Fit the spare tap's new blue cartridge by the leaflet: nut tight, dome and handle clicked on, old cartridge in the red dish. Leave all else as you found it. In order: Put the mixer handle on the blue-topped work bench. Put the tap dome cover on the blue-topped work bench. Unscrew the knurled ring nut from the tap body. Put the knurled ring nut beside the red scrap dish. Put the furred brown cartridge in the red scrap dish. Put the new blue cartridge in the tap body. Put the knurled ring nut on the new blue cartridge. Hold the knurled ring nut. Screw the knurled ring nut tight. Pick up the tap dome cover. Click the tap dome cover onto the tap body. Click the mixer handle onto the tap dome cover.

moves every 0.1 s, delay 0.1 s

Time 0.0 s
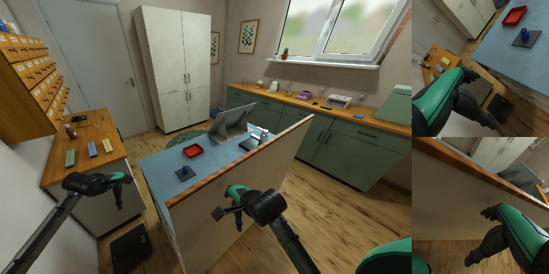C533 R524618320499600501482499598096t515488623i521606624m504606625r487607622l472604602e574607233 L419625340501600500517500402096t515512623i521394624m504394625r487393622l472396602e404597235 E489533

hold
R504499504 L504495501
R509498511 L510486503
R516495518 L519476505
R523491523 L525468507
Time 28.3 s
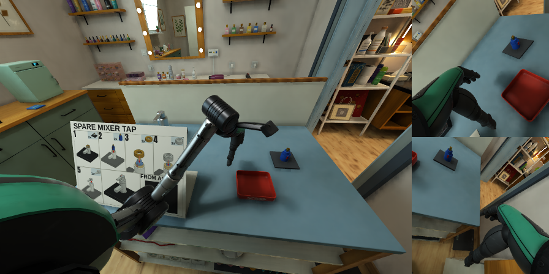C537 R604591266500600500546500589096t515488623i521606624m504606625r487607622l472604602e578599179 L522584340501600501454501411096t515512623i521394624m504394625r487393622l472396602e452594295 E527532

L483517490514500494500
L487513491511500495500
L493508495
L498504498502500499500
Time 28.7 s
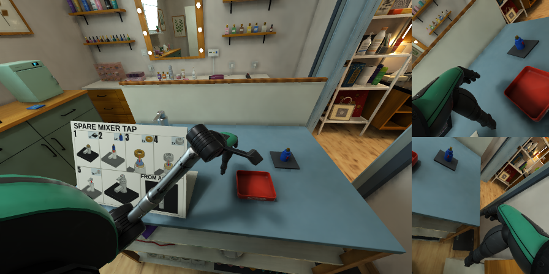C537 R604591266500600500546500589096t515488623i521606624m504606625r487607622l472604602e578599179 L517589337509598518455520413096t515512623i521394624m504394625r487393622l472396602e437600285 E527532

hold
hold
hold
hold
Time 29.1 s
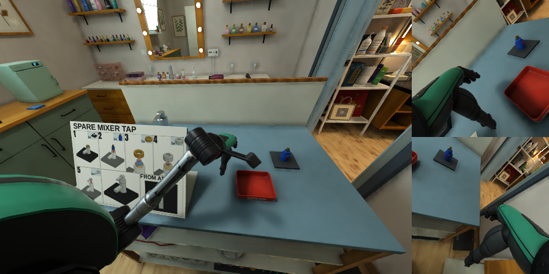C537 R604591266500600500546500589096t515488623i521606624m504606625r487607622l472604602e578599179 L517590337510598519455521413096t515512623i521394624m504394625r487393622l472396602e435601283 E527532

L499501497
L499502497
L499502497
hold
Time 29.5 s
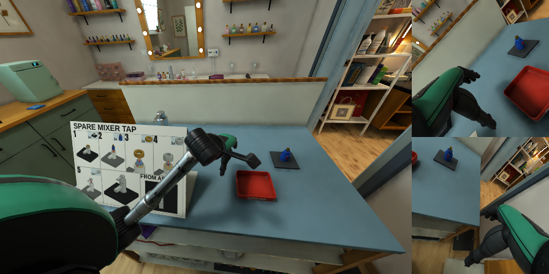C537 R604591266500600500546500589096t515488623i521606624m504606625r487607622l472604602e578599179 L517590337510598519455521413096t515512623i521394624m504394625r487393622l472396602e435601283 E527532

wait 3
Li501500500r500507501l500501501
Li502500500m501500500r500533498l502518507
Lm502500500r502561474l505549500
Li502500500r502554453l507562474
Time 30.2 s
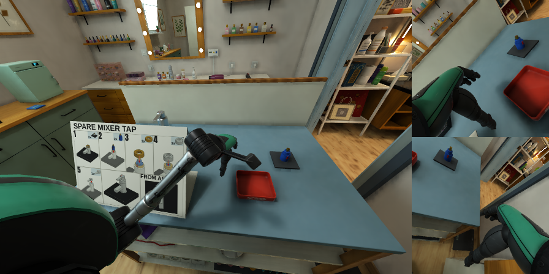C537 R604591266500600500546500589096t515488623i521606624m504606625r487607622l472604602e578599179 L517590337510598519455521413096t515512623i522395624m504394625r487406623l472401605e435601283 E527532

Lr504529453l505542454
Ll503515462
Lr500501491l500499482
Lr500500495l501499493
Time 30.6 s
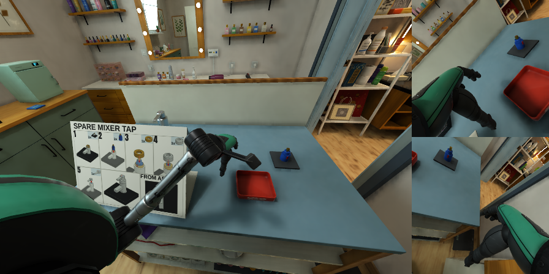C537 R604591266500600500546500589096t515488623i521606624m504606625r487607622l472604602e578599179 L517590337510598519455521413096t515512623i524395624m506394625r490461571l478462564e435601283 E527532

Lr500499496e502494512
Lr500500498e490483525
L499500499r500499499e481473534
Le480468536
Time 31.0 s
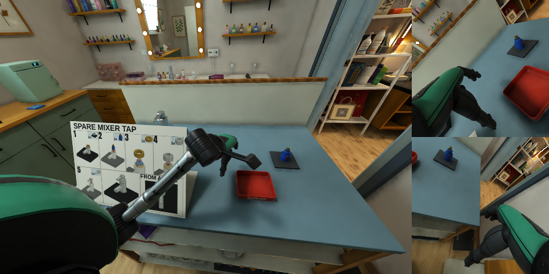C537 R604591266500600500546500589096t515488623i521606624m504606625r487607622l472604602e578599179 L517590337510598519455521413096t515512623i524395624m506394625r490460567l479461560e431598287 E527532

Le482466533
L499500499e485465530
Le489465527
Le492465524
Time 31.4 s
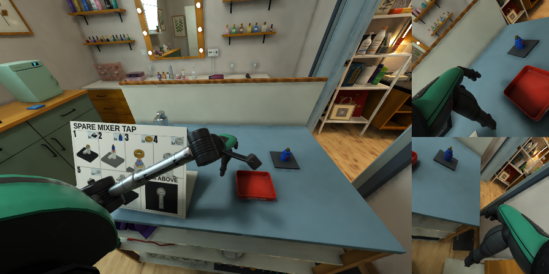C537 R604591266500600500546500589096t515488623i521606624m504606625r487607622l472604602e578599179 L517590337509598519455521413096t515512623i524395624m506394625r490460566l479461560e421584299 E527532

Le494466522
Le497467519
Le499469517
Le501470515
